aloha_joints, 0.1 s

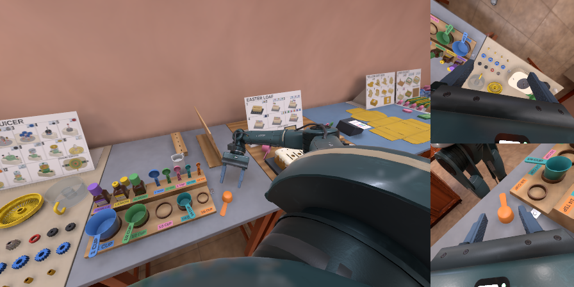R joints 49 66 -72 75 -53 94 -122, 343 -342 69, -43 69 -58, 85 53 -1, 64. L joints 127 60 -101 96 -69 110 -142, 420 332 401, -1 0 -100, 0 100 0, 110. Torso joints 487. Base. Head -40 38. Camera 96 -55 568, 61 -50 -61, -64 -77 0
[2.218, 1.052, -1.756, 1.673, -1.198, 1.920, -2.485, 1.00, 0.848, 1.161, -1.253, 1.315, -0.917, 1.641, -2.132, 0.58, 0.487, 0.000, 0.000, 0.000, -0.690, 0.659]

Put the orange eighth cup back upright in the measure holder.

[2.218, 1.052, -1.756, 1.673, -1.198, 1.920, -2.485, 1.00, 0.843, 1.157, -1.255, 1.319, -0.920, 1.630, -2.130, 0.58, 0.487, 0.000, 0.000, 0.000, -0.689, 0.659]
